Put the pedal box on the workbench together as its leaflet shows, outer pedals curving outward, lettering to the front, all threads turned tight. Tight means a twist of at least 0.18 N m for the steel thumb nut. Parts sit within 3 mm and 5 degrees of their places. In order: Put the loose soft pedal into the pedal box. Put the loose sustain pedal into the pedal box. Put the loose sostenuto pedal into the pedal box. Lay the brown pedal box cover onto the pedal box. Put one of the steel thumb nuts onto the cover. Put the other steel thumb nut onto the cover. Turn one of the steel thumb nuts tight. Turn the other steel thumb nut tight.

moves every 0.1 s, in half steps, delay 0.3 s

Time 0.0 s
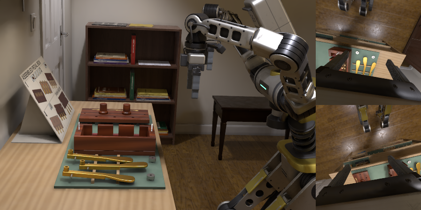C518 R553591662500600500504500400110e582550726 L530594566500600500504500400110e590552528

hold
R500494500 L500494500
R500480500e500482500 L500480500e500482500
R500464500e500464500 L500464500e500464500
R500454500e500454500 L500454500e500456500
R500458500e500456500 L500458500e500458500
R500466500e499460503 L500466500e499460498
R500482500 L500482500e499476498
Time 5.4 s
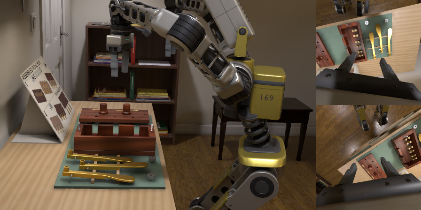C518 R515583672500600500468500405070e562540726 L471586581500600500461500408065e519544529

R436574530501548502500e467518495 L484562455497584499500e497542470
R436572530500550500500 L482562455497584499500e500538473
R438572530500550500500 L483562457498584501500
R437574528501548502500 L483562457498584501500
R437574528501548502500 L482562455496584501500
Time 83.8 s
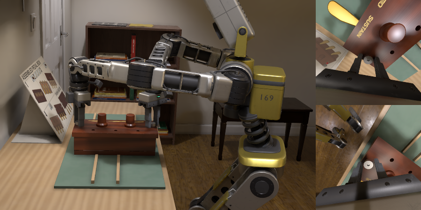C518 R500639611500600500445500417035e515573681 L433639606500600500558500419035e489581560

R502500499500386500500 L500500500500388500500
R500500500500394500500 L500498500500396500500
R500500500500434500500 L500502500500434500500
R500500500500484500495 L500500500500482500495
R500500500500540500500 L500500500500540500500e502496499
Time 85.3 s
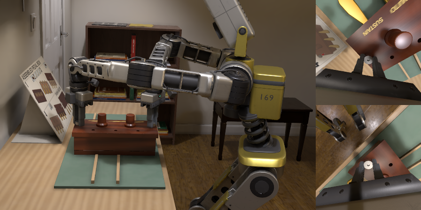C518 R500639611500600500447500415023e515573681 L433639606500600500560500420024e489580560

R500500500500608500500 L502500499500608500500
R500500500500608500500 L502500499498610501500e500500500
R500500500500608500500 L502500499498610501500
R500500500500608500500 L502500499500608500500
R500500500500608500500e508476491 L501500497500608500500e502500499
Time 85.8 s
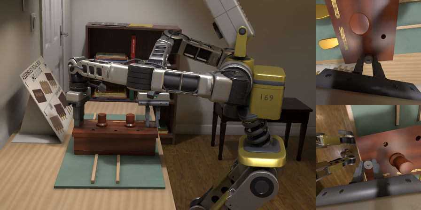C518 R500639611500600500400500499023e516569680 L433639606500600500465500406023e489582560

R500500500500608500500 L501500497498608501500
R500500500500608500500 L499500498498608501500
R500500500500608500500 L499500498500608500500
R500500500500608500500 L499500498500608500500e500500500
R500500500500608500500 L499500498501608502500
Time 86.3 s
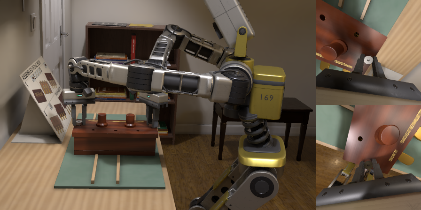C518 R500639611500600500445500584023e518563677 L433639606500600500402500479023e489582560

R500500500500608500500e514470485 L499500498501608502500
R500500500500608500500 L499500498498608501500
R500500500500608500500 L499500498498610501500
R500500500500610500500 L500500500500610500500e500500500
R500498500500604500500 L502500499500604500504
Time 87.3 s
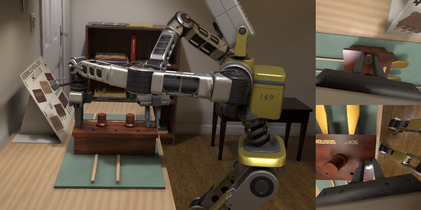C518 R500639611500600500596500529025e524550670 L433639606500600500509500600025e489584560

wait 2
R500500500500526500500 L500500500500524500500
R500500500500546500500 L500500500500546500500
R500500500500536500500 L500500500500536500500
hold
R500500500500502500504
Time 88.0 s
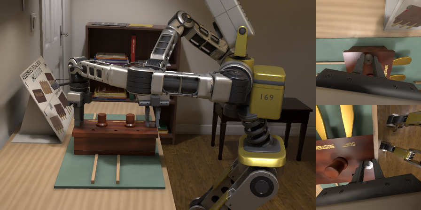C518 R500639611500600500599500514025e525549669 L433639606500600500523500597024e489584560

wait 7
R500502500
hold
hold
R500502500500498500521 L500500500500502500522
hold
hold
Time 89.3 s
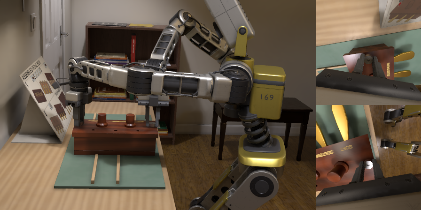C518 R500639611500600500600500503024e526548668 L433639606500600500532500595024e489584560

hold
R500494500 L500494500
R500484500 L500484500
R501464502 L499466498
R501444502 L501444497e504466501
R509430510 L504428486
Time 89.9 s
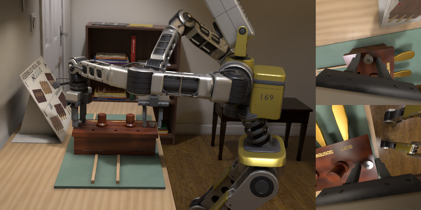C518 R500639611500600500600500504045e526548668 L433639606500600500533500594046e489584560

R522424525 L511422469
R534430536 L517430453
R540446540 L519444446
R534462536 L514462452500500500500
R525476526 L510478465
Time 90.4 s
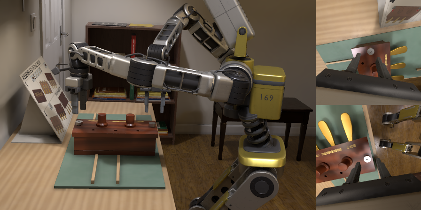C518 R502624613500600500600500504045e531541674 L434624603500600500533500594046e490576557

R513488515 L507488481
hold
hold
R500500500
hold
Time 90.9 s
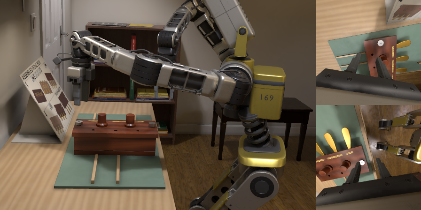C518 R510614621500600499600500504045e538534683 L438614592499600500533500594046e493573547

hold
hold
hold
hold
hold
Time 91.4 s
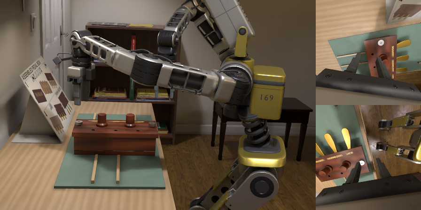C518 R510614621500600500600500504045e538534683 L438614592500600500533500594046e493573547

hold
hold
hold
hold
hold
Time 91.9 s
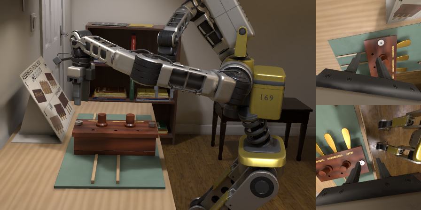C518 R510614621500600500600500504045e538534683 L438614592500600500533500594046e493573547

done
